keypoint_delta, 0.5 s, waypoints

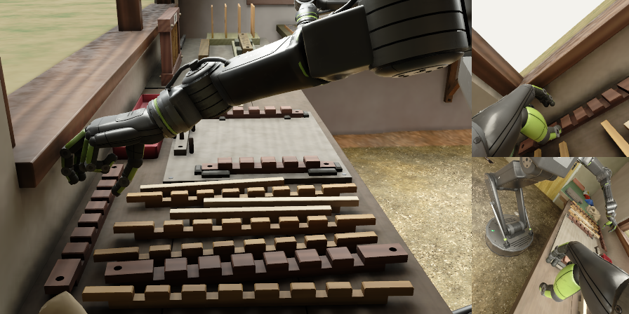R 217 293 1401, 0 100 0, 5 0 -100, 43, tips 15 18 124, 24 75 125, 7 76 125, -10 40 66, -21 39 59. L -206 305 694, -37 93 -1, 93 37 5, 45, tips 15 -19 125, 24 -75 125, 7 -83 125, -10 -40 66, -21 -39 59. Base. Camera 378, 0 36 93, 100 1 0

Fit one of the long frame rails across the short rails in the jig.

R493503500501499505502499496t500500500m500500500r500500500l500500500 L474532502519503499508508501t500500500i500500500m500494500r500500499l501500500 B501500499
